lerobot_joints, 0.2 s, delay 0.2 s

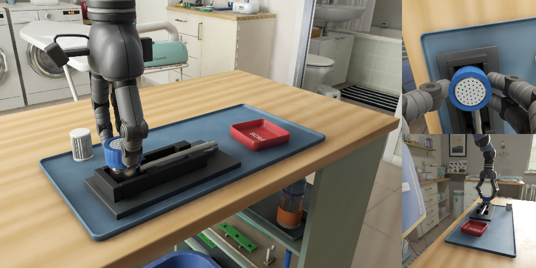R joints 147 -5 -129 113 -29 37 -125, 572 176 88, 0 0 -100, 90 -43 0, 43, tips 0 -34 175, 15 32 178, -15 32 177. Torso joints 464. Camera 208 477 321, 54 -73 -42, -80 -60 2
{"j1.pos": 146.7, "j2.pos": -5.3, "j3.pos": -128.8, "j4.pos": 113.2, "j5.pos": -28.7, "j6.pos": 37.3, "j7.pos": -125.0, "grip.pos": 29, "thumb_x.pos": 0.0, "thumb_y.pos": -33.9, "thumb_z.pos": 175.5, "index_x.pos": 15.2, "index_y.pos": 32.2, "index_z.pos": 177.5, "middle_x.pos": -15.2, "middle_y.pos": 32.0, "middle_z.pos": 177.3, "t1.pos": 464.5}

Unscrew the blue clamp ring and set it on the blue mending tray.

{"j1.pos": 147.1, "j2.pos": -4.9, "j3.pos": -128.4, "j4.pos": 113.1, "j5.pos": -29.2, "j6.pos": 38.1, "j7.pos": -130.4, "grip.pos": 19, "thumb_x.pos": 0.0, "thumb_y.pos": -5.1, "thumb_z.pos": 165.3, "index_x.pos": 15.2, "index_y.pos": 8.4, "index_z.pos": 170.5, "middle_x.pos": -15.2, "middle_y.pos": 8.8, "middle_z.pos": 170.3, "t1.pos": 464.0}
